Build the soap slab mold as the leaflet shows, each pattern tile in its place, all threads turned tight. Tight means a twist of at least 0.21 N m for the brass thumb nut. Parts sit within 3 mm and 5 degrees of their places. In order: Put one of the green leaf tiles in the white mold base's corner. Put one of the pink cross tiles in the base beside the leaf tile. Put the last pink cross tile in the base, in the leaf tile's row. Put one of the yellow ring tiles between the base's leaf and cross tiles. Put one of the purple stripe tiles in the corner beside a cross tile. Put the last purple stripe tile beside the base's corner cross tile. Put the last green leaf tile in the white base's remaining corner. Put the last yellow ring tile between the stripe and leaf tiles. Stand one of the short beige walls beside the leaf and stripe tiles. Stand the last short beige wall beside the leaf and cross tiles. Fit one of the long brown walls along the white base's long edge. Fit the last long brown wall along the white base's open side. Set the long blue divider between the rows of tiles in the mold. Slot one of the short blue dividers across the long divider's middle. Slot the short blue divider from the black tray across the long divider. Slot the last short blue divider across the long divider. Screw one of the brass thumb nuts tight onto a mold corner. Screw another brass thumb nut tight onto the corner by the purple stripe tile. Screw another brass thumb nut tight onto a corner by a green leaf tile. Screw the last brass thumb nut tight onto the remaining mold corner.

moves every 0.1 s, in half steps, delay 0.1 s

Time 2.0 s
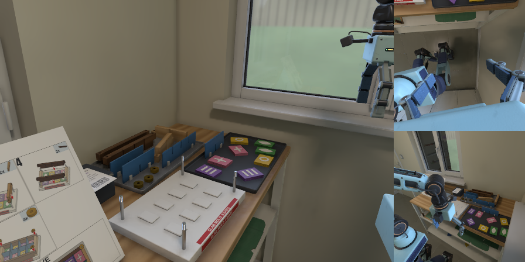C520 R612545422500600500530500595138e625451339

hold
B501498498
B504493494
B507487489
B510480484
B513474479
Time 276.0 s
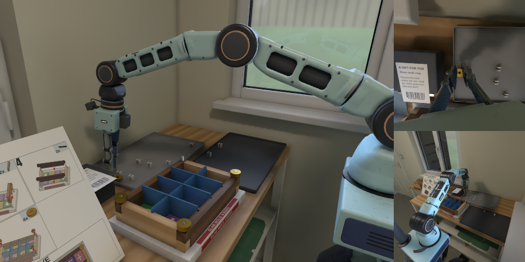C520 R436598442490600501508500600016e524508413

R515496492504396493513
R512496492505400494500
R512498492505406494508
R511498497504426496500
R505498497503448497500
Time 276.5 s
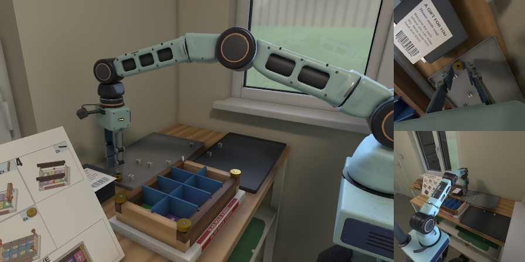C520 R440597440498600499424499565039e524510416

R503500497501474499500
R501500499
hold
hold
hold
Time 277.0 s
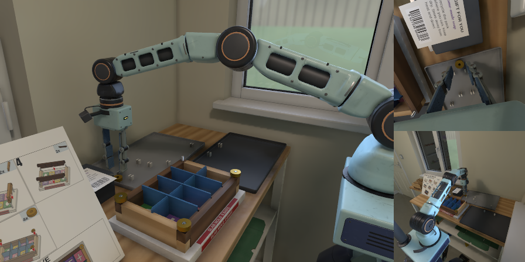C520 R440597439500600500411500545039e524510416

R500516500
R500530500
R501534501
R501526501501500501500
R500524500
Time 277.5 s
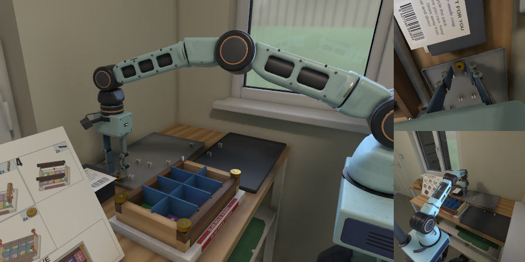C520 R441602439500600500411500545039e523512416

R499520499
R500512500
hold
R500500500500500500483
R500500500
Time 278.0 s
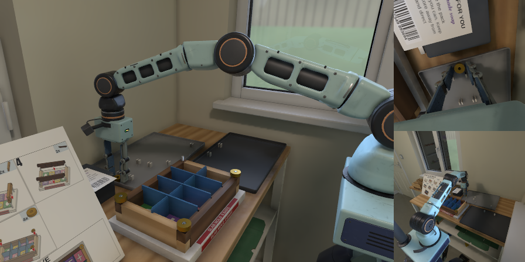C520 R441606439500600501411499545039e523513416

hold
hold
hold
R500500500500500500493
R500500500500500500504
hold
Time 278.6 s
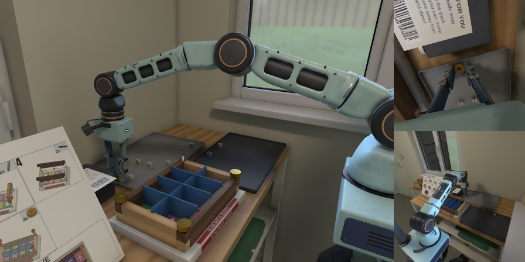C520 R441606439500600500411499545027e523513416

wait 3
R503476500
R511450499500496500500
R544438502500480500500
R582438504500464500500
R604440504500456500500
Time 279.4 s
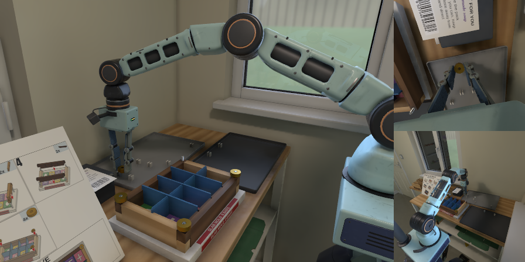C520 R447596440499600501406499535027e527503417

R612444504499452499500
R615448504498450496500
R615448507498450496500
R612454504500448497500e586428491
R606464504500450497500
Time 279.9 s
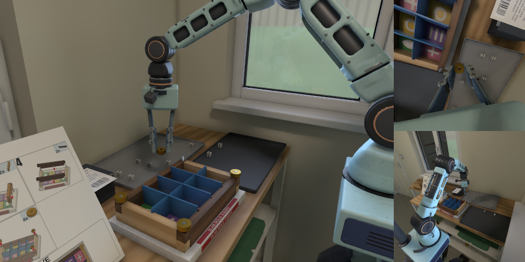C520 R478581441499600501401499490027e552474420

R572496503500468497500
R533528503
R507530501
R500512500
hold
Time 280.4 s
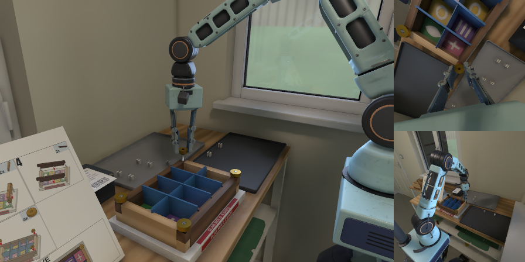C520 R491582442500600500404500471027e563466419

hold
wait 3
R500502500
R500506500
R500510503
R499510501
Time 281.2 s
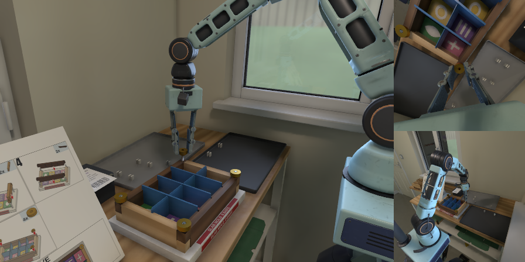C520 R491583442500600500404500471027e563466419

R500510500
R501510499
R500510500
R500508500
R500508500
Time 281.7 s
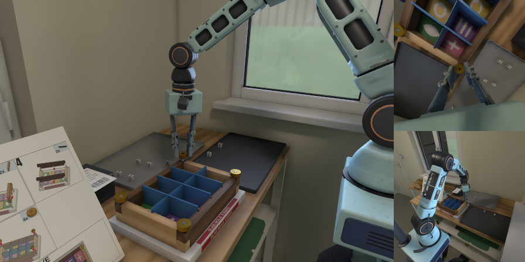C520 R491586442500600500404500471027e562467420

R500510500
R500508500
R500500500
hold
hold
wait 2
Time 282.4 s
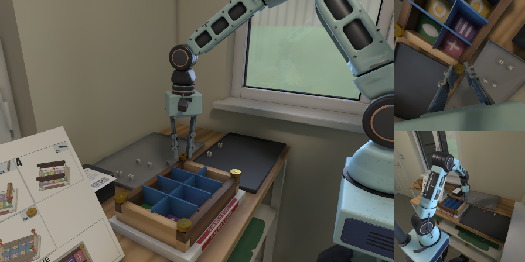C520 R491587442500600500404500471027e561468420

hold
R500500500500548500508
R500502500500598500500
R500502500500618500500
R500502500499616499500
R500502500499618499500
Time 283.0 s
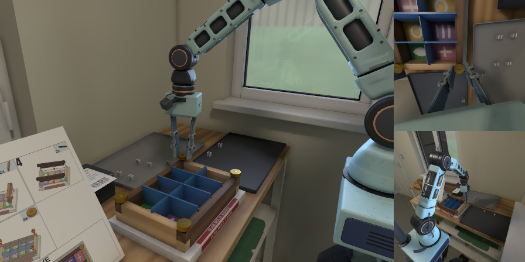C520 R491587442500600500408500539028e559467416

R500502500500618500500
R500502500500620500500
R500502500500618500500
R500502500499616499500
R500502500499618499500
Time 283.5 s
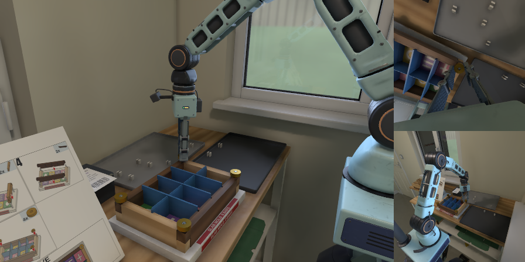C520 R491587442499600500495500600028e556466409

R500502500499616499500
R500504500501618499500
R500504500501616499500
R500504500500618500500
R500504500500620500500
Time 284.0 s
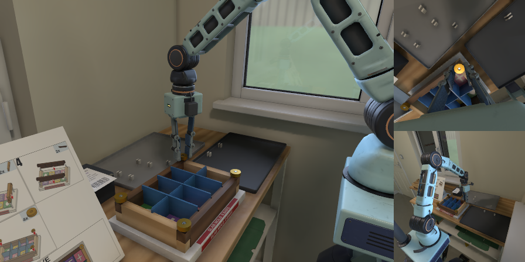C520 R491587442500600500587500549028e552467402

R500504500499618499500
R500504500499616499500
R501504501500618500500
R501504501501618499500e477512463
R501504501500618497500
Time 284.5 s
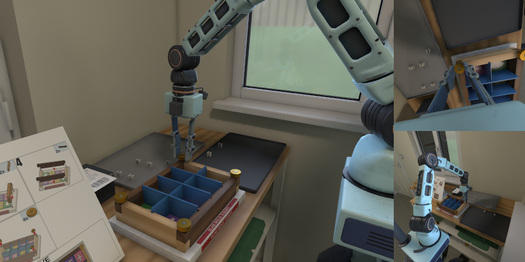C520 R491587442499600500582501443028e547468394

R500504500500618497500
R503504500500608500500
R503504500500568500500
hold
hold
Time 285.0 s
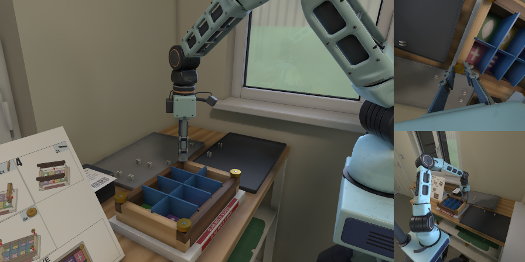C520 R491587442499600500510500400028e543471387

hold
R500500500500500500500
hold
hold
hold
R500500500500500500510
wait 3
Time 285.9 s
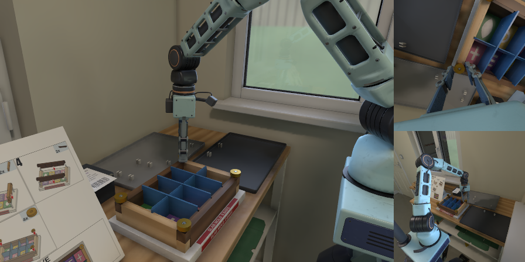C520 R491587442499600500509500400038e543471386

R500500500500480500500
R500502500501438499500
R501502501501402499500
R500502500500390500500
R500500500499388501500
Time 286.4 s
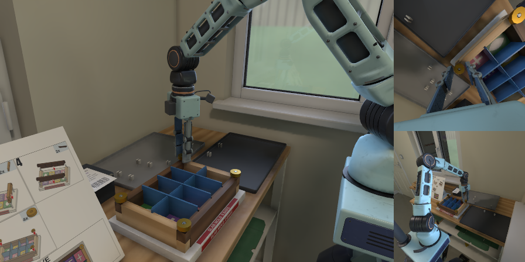C520 R491587442500600500558500419038e544470389

R500500500500388500500
R500500500501388501500
R500500500501388501500
R503498500500388500500
R500500500500386500500
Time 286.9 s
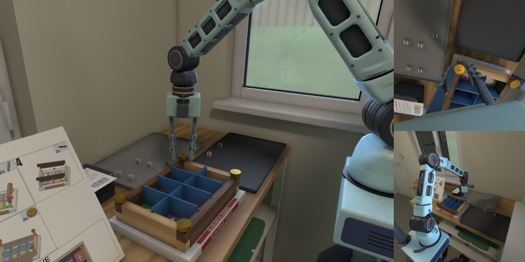C520 R491587442500600501599500512038e549467397

R499500501500388500500
R500500500500388500500
R500498500500390500500
R500500500500386500500
R500500500500386500500
